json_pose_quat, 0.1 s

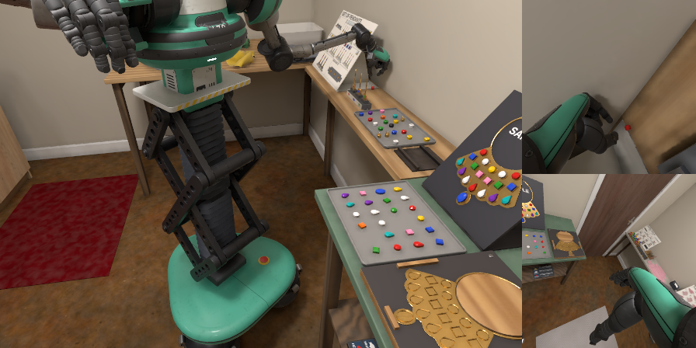R 342 -377 1241, 0 0 -100, 100 0 0, 96, tips 15 -12 123, 21 106 124, 4 106 125, -13 107 122, -28 104 102. L 133 801 880, -32 31 -90, -67 -74 -1, 9, tips 15 -30 124, 15 -64 125, 6 -43 75, -10 -40 66, -21 -39 59. Base. Camera 780 -553 1334, -59 59 -55, 73 69 -4
{"right": {"position": [0.342, -0.377, 1.241], "rotation": [0.002, -0.707, -0.707, 0.000], "gripper": 0.096, "thumb": [0.015, -0.012, 0.123], "index": [0.021, 0.106, 0.124], "middle": [0.004, 0.106, 0.125], "ring": [-0.013, 0.107, 0.122], "little": [-0.028, 0.104, 0.102]}, "left": {"position": [0.133, 0.801, 0.880], "rotation": [0.088, -0.910, 0.347, 0.211], "gripper": 0.009, "thumb": [0.015, -0.030, 0.124], "index": [0.015, -0.064, 0.125], "middle": [0.006, -0.043, 0.075], "ring": [-0.010, -0.040, 0.066], "little": [-0.021, -0.039, 0.059]}, "base": [0.000, 0.000, 0.000]}

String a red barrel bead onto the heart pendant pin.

{"left": {"position": [0.127, 0.812, 0.858], "rotation": [0.089, -0.909, 0.349, 0.212], "index": [0.015, -0.064, 0.126], "middle": [0.006, -0.043, 0.074]}}
